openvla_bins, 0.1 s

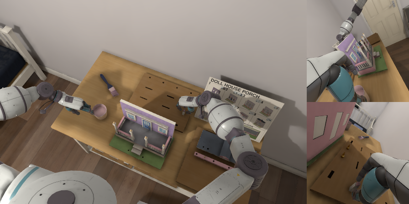R 191 52 1510, 0 45 89, -87 -44 22, 13, tips 22 35 153, 23 83 154, 9 54 93. L -391 61 1388, 26 45 85, -96 3 27, 46, tips 21 -12 153, 21 -103 154, 9 -54 93. Base. Camera 1441, 0 -45 -89

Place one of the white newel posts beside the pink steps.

128 128 129 128 128 128 23 128 128 128 128 128 128 128 128 128 128 128 128 128 128 128 99 128 128 128 128 128 128 128 128 128 128 128 128
